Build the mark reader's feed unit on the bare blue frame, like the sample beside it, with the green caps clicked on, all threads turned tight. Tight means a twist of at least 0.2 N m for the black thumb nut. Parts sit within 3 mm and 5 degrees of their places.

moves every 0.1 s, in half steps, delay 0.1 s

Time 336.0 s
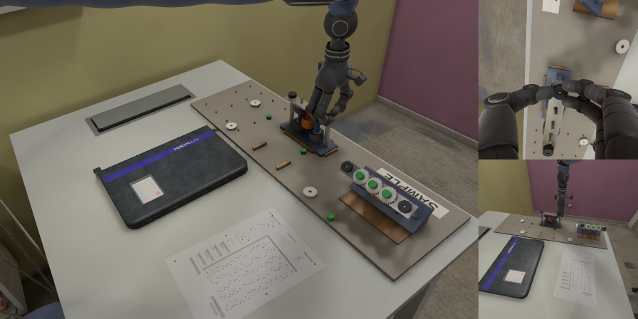C540 R547644460499600499420499440012t500482658i515515659m485517660e512521365

R496494498500538500500
R496494498500538500500e501500512
R496496498500538500500
R496494500500538500500
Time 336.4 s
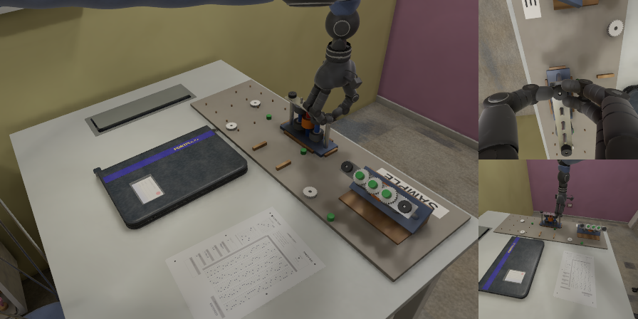C540 R547644459498600499407498464012t500482658i515513659m485518660e512521364

R495494502500538500500i500493495m500484492
R496494503501536498500
R496494503501522498500
R496494505500508500500
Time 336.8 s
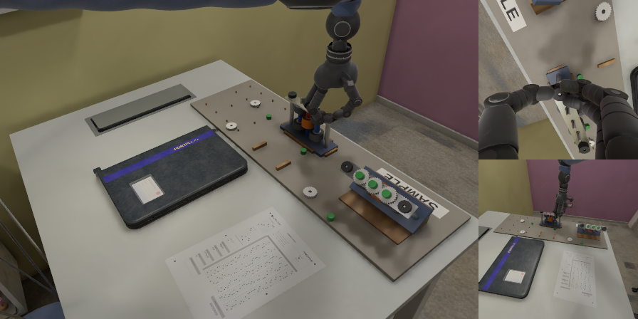C540 R547644459498600500401499486010t500482658i515512658m485518661e512522363

hold
hold
R496494503500516500500
R496494503500530500500
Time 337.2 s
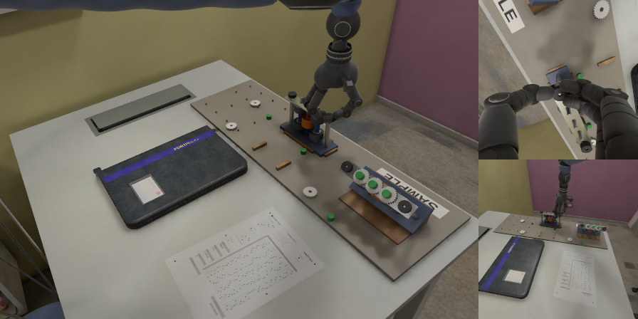C540 R547644459498600500400498491010t500482658i515512658m485518661e512522363

R496494503498522499500i500495497m500483491
R496494505
hold
hold
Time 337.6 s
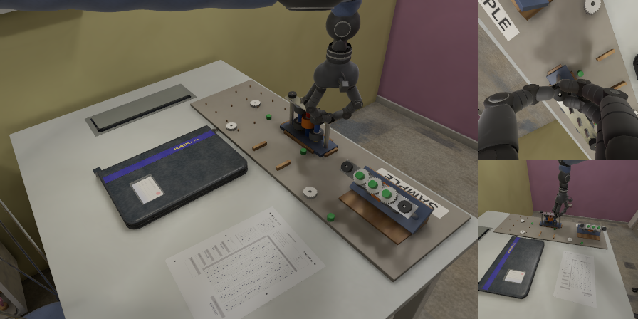C540 R547644459498600500400498500010t500482658i515511658m485519661e512522363

Rt500507497i500498499m500491496
Rt500500499i500499500m500499500
Rt500498500i500502500m500501500
Rt500497500i500503500m500502500
Rt500497500i500504500m500503500
Rt500493500i500512500m500507499
Rt500488501i500517500m500512499
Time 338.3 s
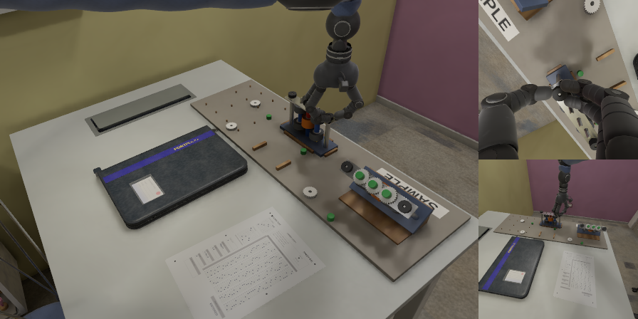C540 R547644459498600500400498501017t500478658i515513658m485522661e512522363

Rt500492501i500520501m500508499
Ri500511502m500503500
Ri500503501
Ri500498501
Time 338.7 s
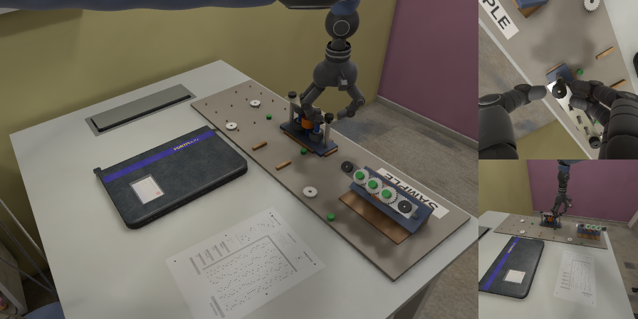C540 R547644460498600500400498501039t500469659i515532660m485530660e512522364

hold
R496484498
R496464498
R491454482500494500500
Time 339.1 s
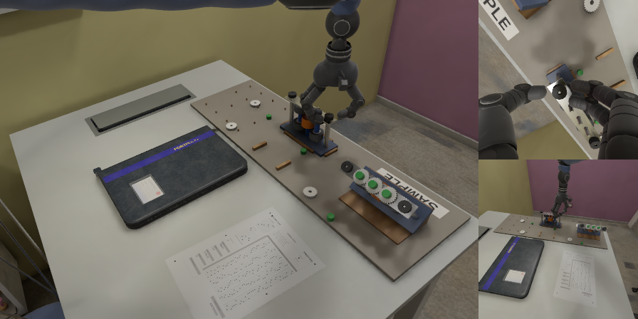C540 R547642460498600500400498501038t500469659i515529660m485529660e512521363

R479456455500484500500
R471480434500476500500
R469518424500470500500
R469546424500470500500
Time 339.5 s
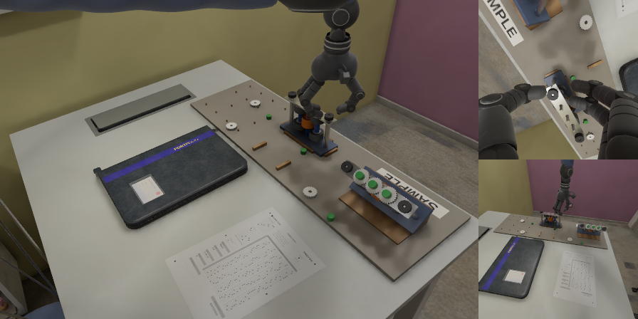C540 R543637449499600500401499487038t500469659i515529660m485529660e512519349

R467554425501470503500
R468556427501470503500
R469558426500470500500
R469558426500472500500
